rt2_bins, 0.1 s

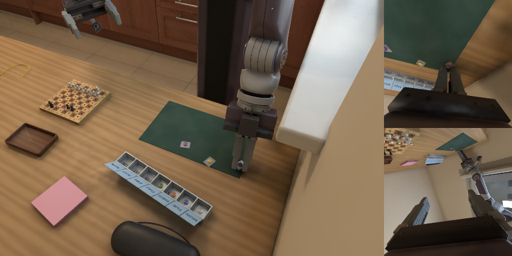R 408 -54 169, 39 92 -7, -91 40 9, 94. L 460 399 20, 42 14 -89, -32 95 0, 10. Camera 794 519 500, -54 -40 -74, -59 81 0

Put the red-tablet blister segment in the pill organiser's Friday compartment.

0 128 128 128 128 128 128 0 128 127 131 128 128 124 232
